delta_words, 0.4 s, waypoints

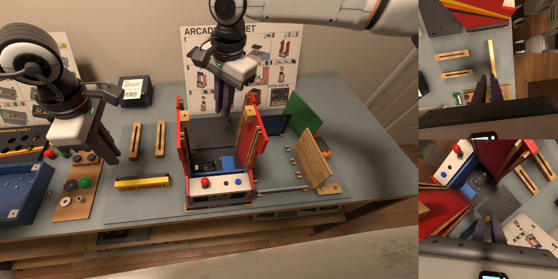R 37 375 374, 0 100 1, -69 0 73, 14. L -232 394 235, 0 100 0, 10 0 -99, 12. Base. Head -8 54. Camera 546, 0 81 59, 100 0 0

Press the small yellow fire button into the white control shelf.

R left 13 down 1 near 141 cw 6 close 14 L right 0 B500500500
